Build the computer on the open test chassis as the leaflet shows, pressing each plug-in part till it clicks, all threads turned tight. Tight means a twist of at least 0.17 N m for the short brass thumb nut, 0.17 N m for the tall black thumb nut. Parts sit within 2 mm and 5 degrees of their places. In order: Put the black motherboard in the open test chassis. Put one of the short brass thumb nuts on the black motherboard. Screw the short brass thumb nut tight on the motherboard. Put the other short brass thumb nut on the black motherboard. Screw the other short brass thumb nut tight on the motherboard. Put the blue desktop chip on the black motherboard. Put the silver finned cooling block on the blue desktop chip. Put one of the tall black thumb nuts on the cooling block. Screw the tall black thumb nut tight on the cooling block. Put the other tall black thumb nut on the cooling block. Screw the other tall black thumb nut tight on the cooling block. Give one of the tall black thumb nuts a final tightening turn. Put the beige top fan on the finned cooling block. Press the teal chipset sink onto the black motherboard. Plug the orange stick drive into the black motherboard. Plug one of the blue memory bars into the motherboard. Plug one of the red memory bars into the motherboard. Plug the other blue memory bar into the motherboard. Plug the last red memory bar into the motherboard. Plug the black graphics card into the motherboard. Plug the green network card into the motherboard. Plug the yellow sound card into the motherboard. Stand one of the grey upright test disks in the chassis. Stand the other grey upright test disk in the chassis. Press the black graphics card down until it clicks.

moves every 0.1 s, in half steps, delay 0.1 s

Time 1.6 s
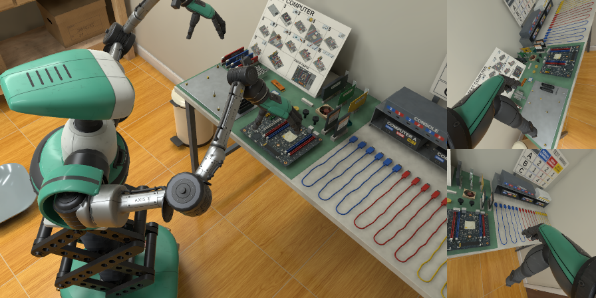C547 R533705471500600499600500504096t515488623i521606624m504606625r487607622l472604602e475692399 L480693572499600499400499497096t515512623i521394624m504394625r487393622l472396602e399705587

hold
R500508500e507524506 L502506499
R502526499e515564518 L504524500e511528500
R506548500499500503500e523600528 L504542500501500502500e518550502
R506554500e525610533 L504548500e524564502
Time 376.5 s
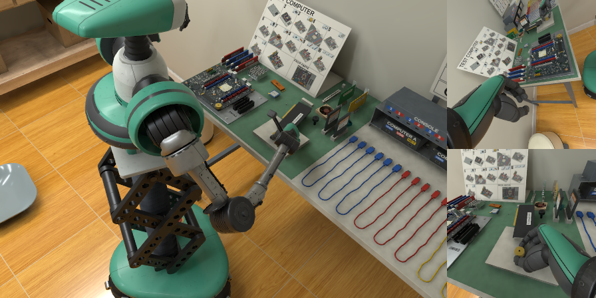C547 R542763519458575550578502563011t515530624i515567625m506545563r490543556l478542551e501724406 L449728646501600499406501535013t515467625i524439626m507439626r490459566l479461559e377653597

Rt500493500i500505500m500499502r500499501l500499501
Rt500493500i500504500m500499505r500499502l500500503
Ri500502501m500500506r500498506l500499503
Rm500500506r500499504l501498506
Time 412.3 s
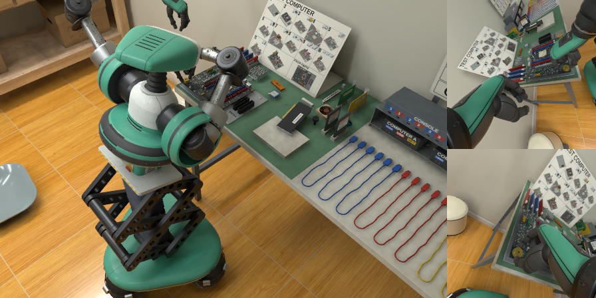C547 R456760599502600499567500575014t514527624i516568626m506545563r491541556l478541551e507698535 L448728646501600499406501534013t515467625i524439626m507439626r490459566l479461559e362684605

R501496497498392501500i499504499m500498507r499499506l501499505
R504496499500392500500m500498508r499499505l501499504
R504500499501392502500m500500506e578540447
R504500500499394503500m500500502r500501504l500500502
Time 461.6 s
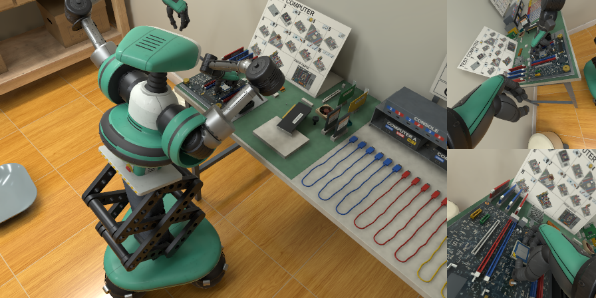C547 R498768590496600508577498564026t516519606i517574608m506545563r490543556l478542551e528687506 L448728646501600499406501534013t515467625i524439626m507439626r490459566l479461559e362684605

Rt500497500i499502499m500501507r500498507l500498505
Rm500500506r500500504l500499503
Rm500500505r500500504l500500502
Rm500499504r500500502l501500502
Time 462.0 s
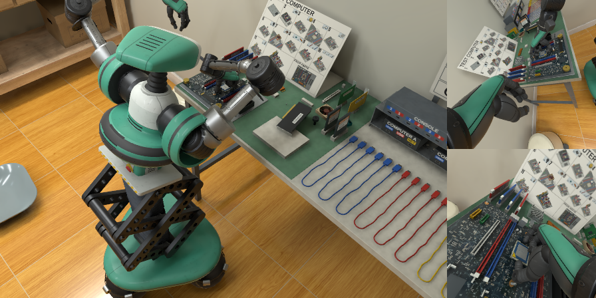C547 R498768590496600508577498564028t515517607i516576607m506544571r490541562l478539556e528687506 L448728646501600499406501534013t515467625i524439626m507439626r490459566l479461559e363684605

R497494499r500500502
R497492499t501498500
R499486498r500499501l500500502
R499482498t501497500r500499501
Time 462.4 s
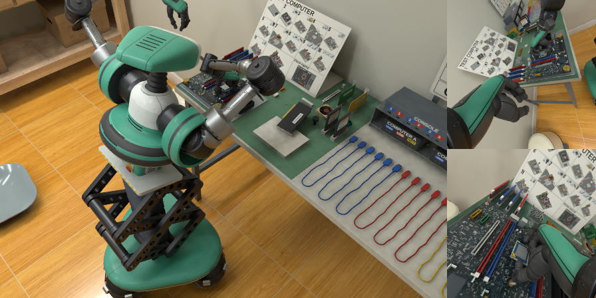C547 R498767590495600508577498564028t516517607i516576607m506543574r490541565l479539558e528686506 L448728646501600499406501534013t515467625i524439626m507439626r490459566l479461559e363684605

R503470501
R509456507500500500500r500499501
R529452519t500502499e501490485
R552462536r500500501e503498492
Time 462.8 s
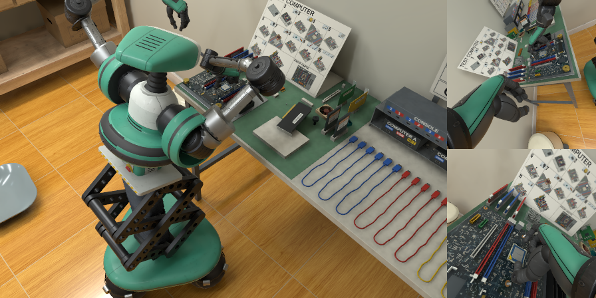C547 R500759592495600508577498564030t516515607i516576607m506543574r490540566l478539559e528685503 L448728646501600499406501534013t515467625i524439626m507439626r490459566l479461559e362684605

R564474544e506508500
R560482541e508514503
R546486532e504510505
R529490521
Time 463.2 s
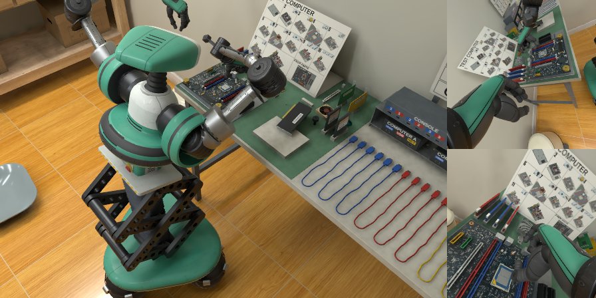C547 R511755599495600507576499564028t516517606i516577607m506543574r490540566l479539559e529687504 L448728646501600499406501534013t515467625i524439626m507439626r490459566l479461559e362684605

R515494511
hold
hold
hold
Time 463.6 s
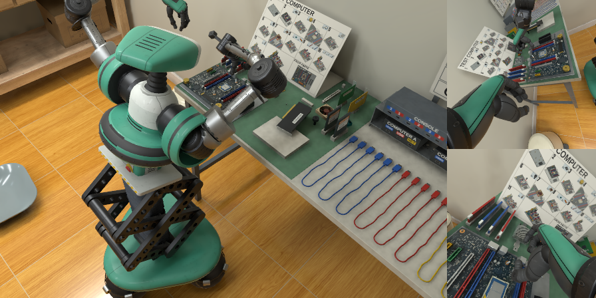C547 R514755602495600508577499564028t516517606i516577607m506543574r490540566l479539559e529687504 L448728646501600499406501534013t515467625i524439626m507439626r490459566l479461559e362684605

Rt500500501i500501502m500500501
Rt501495508i500507510m500501512
Rt502486515i501518516m499513534
Rt498477515i505524513m499544547
Rt498477509i506517507m500558537
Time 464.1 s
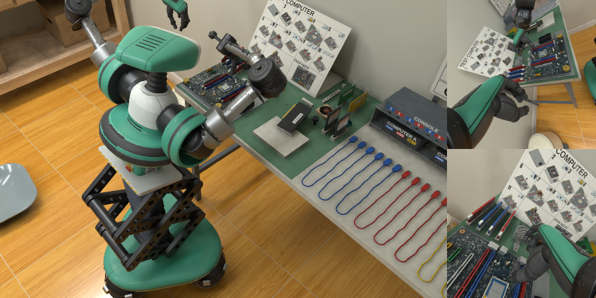C547 R514754602495600508577498564047t518508618i516591622m505548599r490540566l479539559e529687504 L448728646501600499406501534013t515467625i524439626m507439626r490459566l479461559e362684605

Rt499485502i505510501m501548516
Rt500494500i504504500m501524502
Rt499497499m501509499
hold
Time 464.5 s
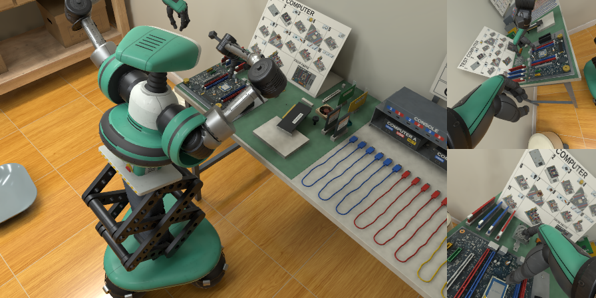C547 R514754602495600508577498564096t516488623i523606624m506605625r490540566l479539559e529687504 L448728646501600499406501534013t515467625i524439626m507439626r490459566l479461559e362684605

R500498500t499502501i500496501m500498500
R500492500t500508501i500490501m500491500
R500482500t500513501i500485501m500488500
R506470504t500512500m500488500
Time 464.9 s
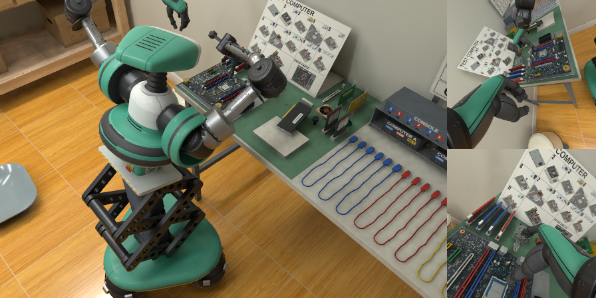C547 R514754602495600508577499564091t515494624i524598626m506600625r490540566l479539559e529687504 L448728646501600499406501534013t515467625i524439626m507439626r490459566l479461559e362684605

R517462511497500499500t500505501i500499500m500498500r500500499
R541478529495500498500t500502500i500499500m500499500r500500499
R563502547492500495500t500501500m500498500r500499500e493518537
R572522556491500493500r500500501e490524547
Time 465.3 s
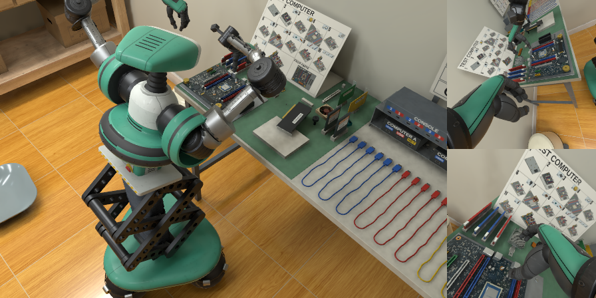C547 R520748606497600505577499564076t515502625i524592626m506594625r490540566l479539559e528688507 L448728645501600499406501534013t515467625i524439626m507439626r490459566l479461559e362684605

R570526555493500492500t500501500e492532546
R550534537496500495500e494528536
R528544517497500497500
R511536507
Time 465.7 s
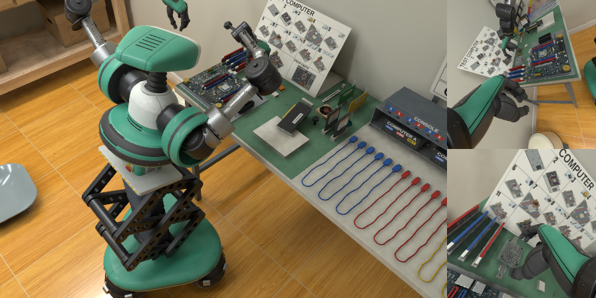C547 R532755615500600500576500565073t515503625i524591625m506591625r490540567l479539559e527694515 L448728646501600499406501534013t515467625i524439626m507439626r490459566l479461559e362684605

R501528502
hold
hold
R500500500
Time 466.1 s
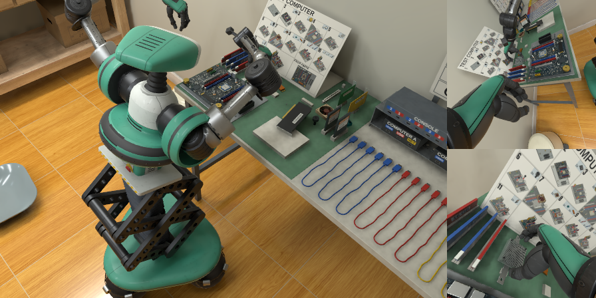C547 R533759615501600500576500565073t515503625i524591625m506591625r490540567l479539559e527695515 L448728646501600499406501534013t515467625i524439626m507439626r490459566l479461559e362684605

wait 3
R499502498
R499506498502500499500
R500514500
R500518500
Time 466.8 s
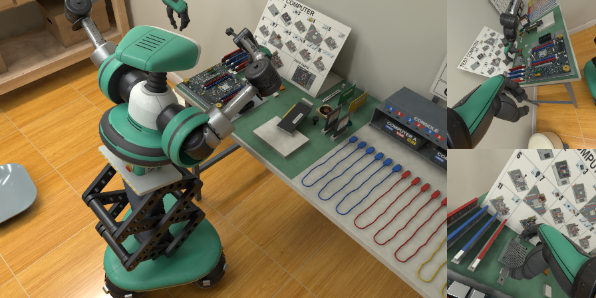C547 R533760615501600500576499565073t515503625i524591625m506591625r490540567l479539559e528696515 L448728646501600499406501534013t515467625i524439626m507439626r490459566l479461559e362684605

R500520500
R500518500
R500512500
R500508500
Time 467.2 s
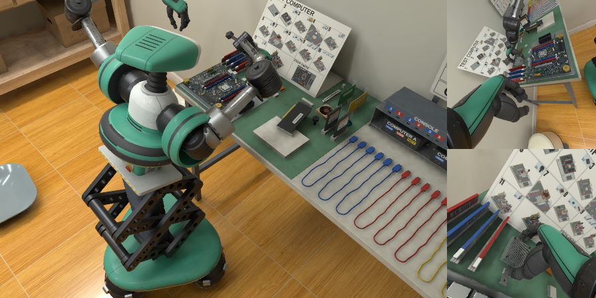C547 R533764615501600500576499565073t515503625i524591625m506591625r490540567l479539559e528697516 L448728646501600499406501534013t515467625i524439626m507439626r490459566l479461559e362684605

hold
hold
hold
Rt500504500i500496500m500495500
hold
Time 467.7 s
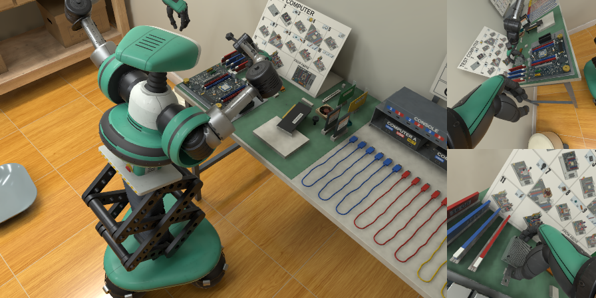C547 R533765615501600501576499565073t515503625i524590625m506590625r490540567l479539559e528698516 L448728646501600499406501534013t515467625i524439626m507439626r490459566l479461559e362684605

Rt500504500i500496500m500495500
Rt500504500i500495500m500495500
Rt500504500m500495500
Rt500504500i500495500m500495500
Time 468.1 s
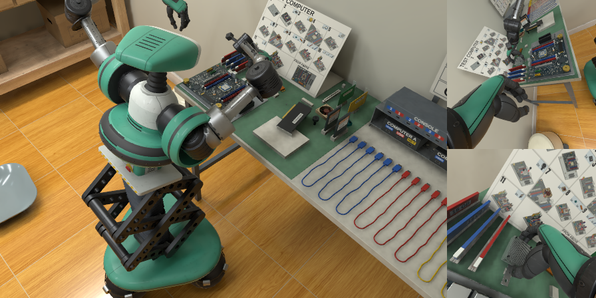C547 R533765615501600501576499565061t515508625i524584625m506584625r490540567l479539559e528698516 L448728646501600499406501534013t515467625i524439626m507439626r490459566l479461559e362684605

Rt500504500i500495500m500501500
R497500499t500500499i500500499m500499500
Rt500507500i500498500m500496500r500500498
Rt501513499i499494500m500493499r500500497l501500498
Rt501518499i499491500m500491499r500500497
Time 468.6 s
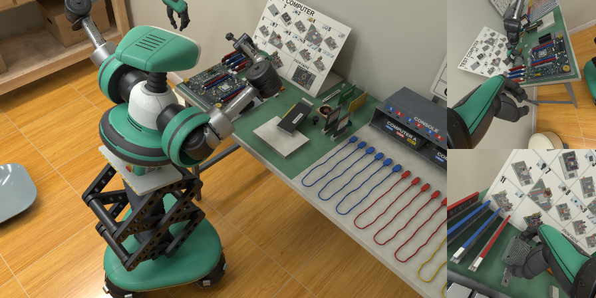C547 R533765615501600501576499565057t515511624i524583625m506582626r490540566l479539559e528698516 L448728646501600499406501534013t515467625i524439626m507439626r490459566l479461559e362684605

Rt501516498m500491498r500500497l501501497
Rt501518498i500490499m500489498r500500497
Rr500500497l501500498
Rr500500497l500500498
Ri499490499r500500497l500500498
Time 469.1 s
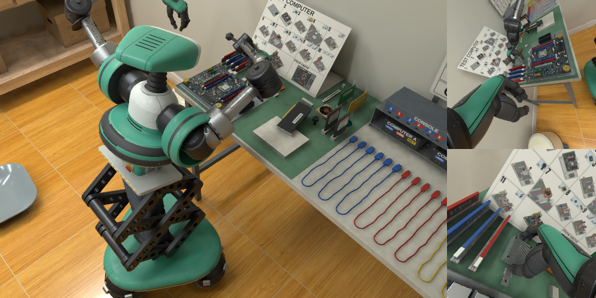C547 R533765615501600501576499565055t515512624i524582625m506582625r490540561l479540555e528698516 L448728646501600499406501534013t515467625i524439626m507439626r490459566l479461559e362684605

hold
R500494500r500501497l500501498
R500486500
R500468500
R499450498m500490498r499501499l500501499e495480491
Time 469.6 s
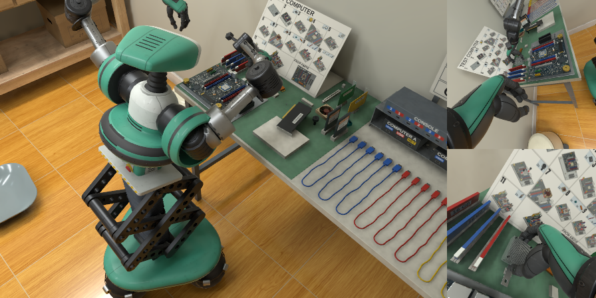C547 R532764615501600500576499565055t515512624i524581625m506582625r490541557l479541552e528697516 L448728646501600499406501534013t515467625i524439626m507439626r490459566l479461559e362684605

R488432490e494470483
R470424477e492460478
R447434462r500502499e492456469
R424462445e493456464
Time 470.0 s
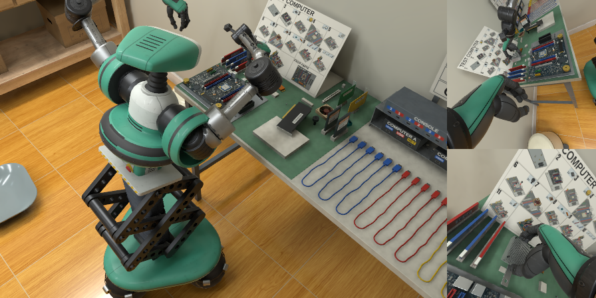C547 R529750613501600501576498565055t515512624i524581625m507582625r490542557l478542552e527689511 L448728646501600499406501534013t515467625i524439626m507439626r490459566l479461559e362684605

R411488435e494464466
R409498434497498499500e491466471
R411502435e489470476
R414500436e487472482
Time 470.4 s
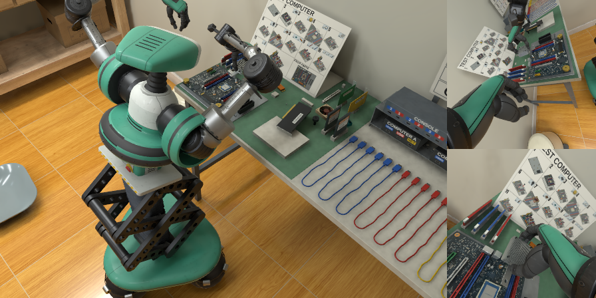C547 R511748600502600500576498565055t515512624i524581625m507582625r490543556l478542551e525682505 L448728646501600499406501534013t515467625i524439626m507439626r490459566l479461559e362683605

R428508446e488480490
R449520461
R471528479
R488526490
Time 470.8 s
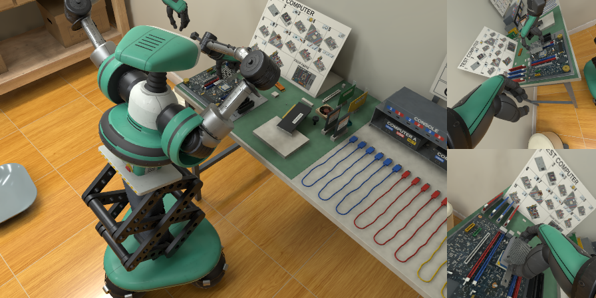C547 R498751590502600500576498565055t515512624i524581625m507582625r490543556l478542551e523679504 L448728646501600499406501534013t515467625i524439626m507439626r490459566l479461559e362683605

R497518497
hold
hold
hold
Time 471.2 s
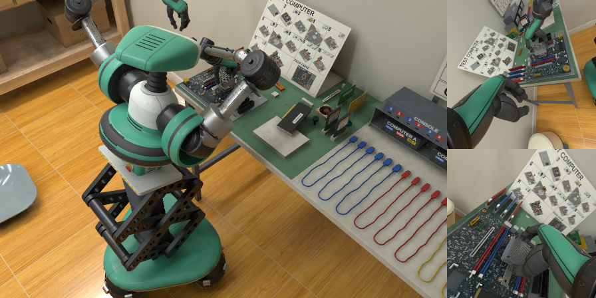C547 R497754589502600500576499565055t515512624i524581625m507582625r490543556l478542551e523680505 L448728646501600499406501534013t515467625i524439626m507439626r490459566l479461559e362683605

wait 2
R500500500
R501504502497502499500
R501508502496504500500
R501510502
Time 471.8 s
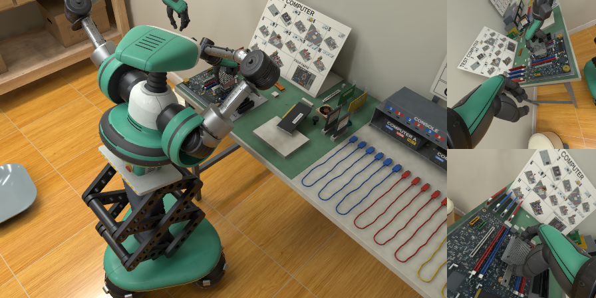C547 R498755590502600498577500564055t515512624i524581625m507582625r490543556l478542551e523680506 L448728646501600499406501534013t515467625i524439626m507439626r490459566l479461559e362683605

R500510500
R500508500
R499506498t502518498m499490498l500500499
R499504498
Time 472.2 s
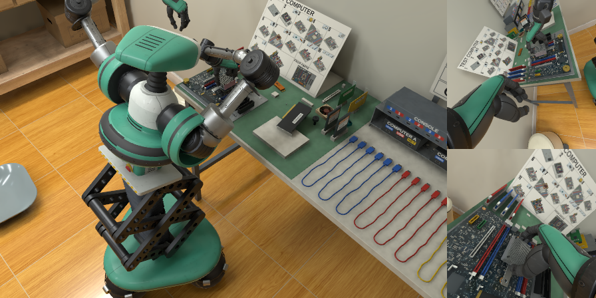C547 R498757590502600498577500564055t515512625i524581625m506581625r490543556l478542551e523681507 L448728646501600499406501534013t515467625i524439626m507439626r490459566l479461559e362683605

R499504498
R500504500
hold
R500502500
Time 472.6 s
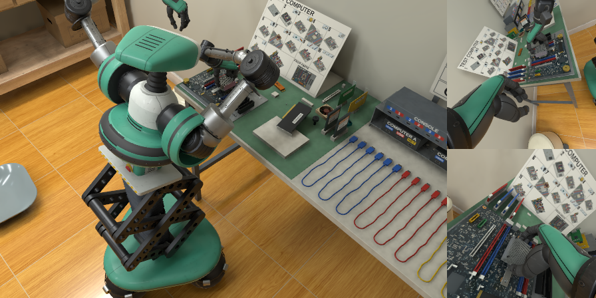C547 R498758590502600498577500564055t515512625i524581625m506581625r490543556l478542551e523682507 L448728646501600499406501534013t515467625i524439626m507439626r490459566l479461559e362683605

R500502500
hold
R500502500
R499502498
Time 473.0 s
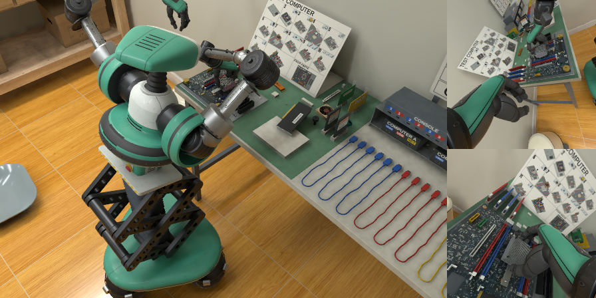C547 R498759590502600498577500564055t515512625i524581625m506581625r490543556l478542551e523682507 L448728646501600499406501534013t515467625i524439626m507439626r490459566l479461559e362683605

R497504499
hold
R500502500
R500502500
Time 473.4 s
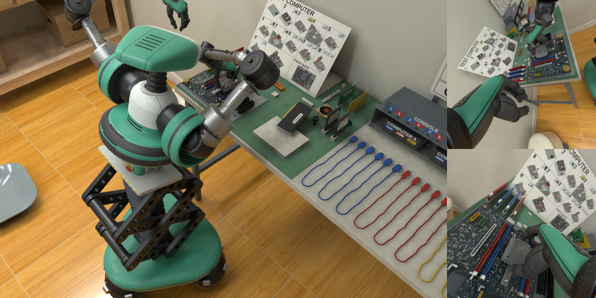C547 R498759590502600498577500564055t515512625i524581625m506581625r490543556l478542551e523682508 L448728646501600499406501534013t515467625i524439626m507439626r490459566l479461559e362683605

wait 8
R500498500
hold
hold
hold
hold
hold
hold
hold
R500500500t501513499i500494500m500493499
Rt500504500i500498500m500498500
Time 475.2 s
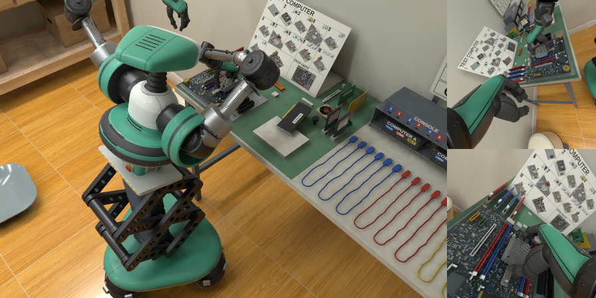C547 R498759590502600498577500564055t515511625i524581625m506581625r490543556l478542551e523682507 L448728646501600499406501534013t515467625i524439626m507439626r490459566l479461559e362683605

R500502500t500499500i500501500m500501500
Rt500499500i500501500m500501500
Rt500499500i500502500m500502500
Rt500498500i500503500m500503500
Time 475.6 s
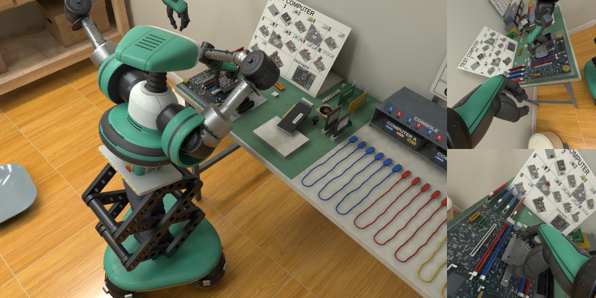C547 R498760590502600498577500564059t515509625i524583625m506583626r490543556l478542551e523682508 L448728646501600499406501534013t515467625i524439626m507439626r490459566l479461559e362683605

Rt500494500i500506500m500506500r500499502l500499501
Rt500495500r500498503l500499503
Rt500497500i500503500r500498507l501498506
Rr500500505
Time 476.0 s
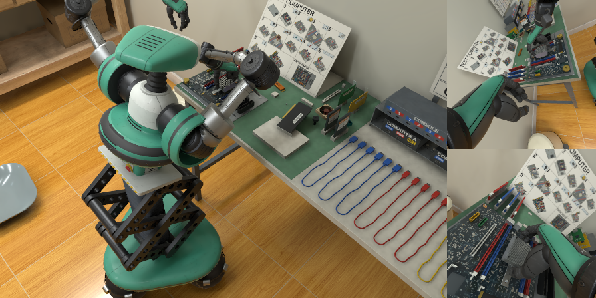C547 R498760590502600498577500564070t515504625i524589625m506589626r490541559l478540554e523682508 L448728646501600499406501534013t515467625i524439626m507439626r490459566l479461559e362683605

Rr500499503l501500502
Rt500501500r500500502l500500502
R500498500r500500502l501499502
R500494500r500500502l501499503
R500488500r500500502l500500502
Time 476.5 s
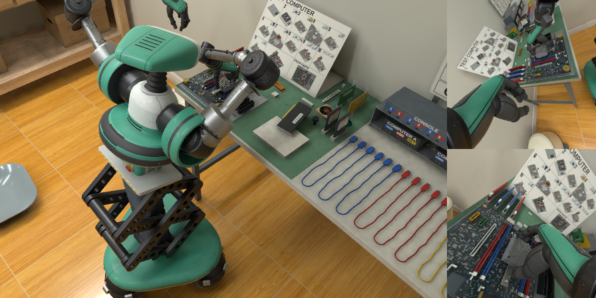C547 R498759590502600498577500564069t515505625i524589625m506589626r490541564l479539558e523682508 L448728646501600499406501534013t515467625i524439626m507439626r490459566l479461559e362683605

R499482498
R501476497500502500500t500502500i500497500m500497500r500499501
R511464489500506504500t500508500i500491500m500491500
R528458477498514511500t500511500i500488500m500488500
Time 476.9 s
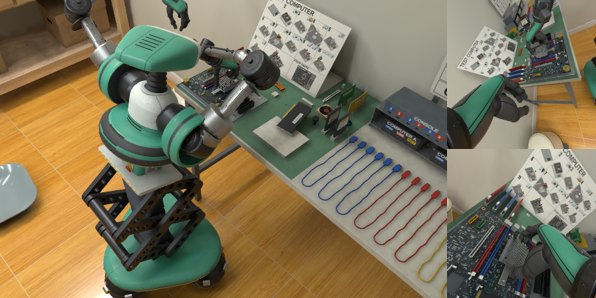C547 R498754589501600498578501562063t515507625i524585625m506586626r490540566l478539559e524681505 L448728646501600499406501534013t515467625i524439626m507439626r490459566l479461559e362683605

R558468455496528523500t500511500i500488500m500488500e534504438
R582484435495540532500t500510500i500489500m500488500e546516418
R598492420494548536500t500510500i500495500m500494500e551528404
R603492416495550538500t500499500i500499500m500499500e547536397
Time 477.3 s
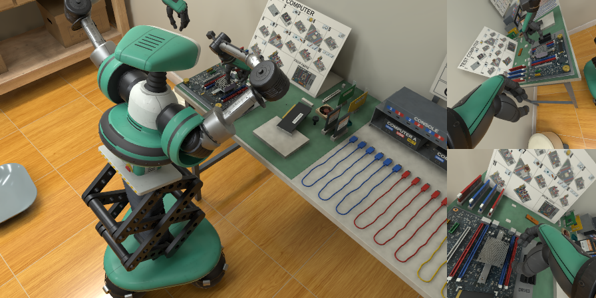C547 R512750577480598498589519540036t515520625i524571626m506571626r490540566l478539559e532684489 L448728646501600499406501534013t515467625i524439626m507439626r490459566l479461559e362683605

R604492414496550540500t500504499i500496499m500496499r500500499e538540396
R604492414498550541500t500502500i500498500m500498500r500500501e530546397
R604494412502550540500t500506499i500498500m500497499r500501500e520550394
R603496410506550538500t501511498i499495499m500495498r500501498l501500498e512556395
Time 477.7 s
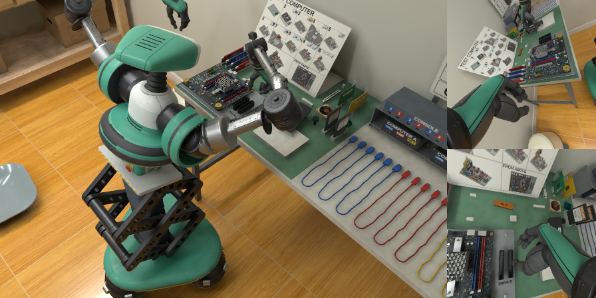C547 R532748560454588510589545508031t515524624i524569625m506569625r490540566l478539559e539693467 L448728646501600499406501534013t515467625i524439626m507439626r490459566l479461559e362684605

R600494409510550537500t500501500i500499500m500501500r499500500l501500500e502558399
R600494409513550536500i500501501r500499501e493558402
R598496409515550535500i500503501l500500501e486556411
R597496410517550534500e481554422
